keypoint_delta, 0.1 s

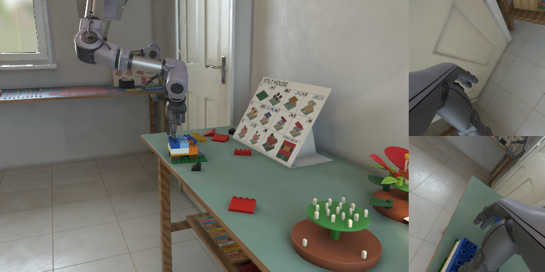R -122 346 1316, 3 100 -7, -21 7 98, 79, tips 16 -3 124, 24 91 126, 5 91 125, -11 40 66, -27 38 60. L -281 278 2094, -49 85 20, -87 -48 -13, 96, tips 15 12 123, 26 -105 124, 5 -106 125, -16 -106 122, -39 -101 104. Base. Camera 428, 0 26 97, 100 0 0

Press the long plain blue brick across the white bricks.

R498516492490507530496493503t499505501i500500500m500500500r500500500l500500501 L499499502499499501499499501l500499499
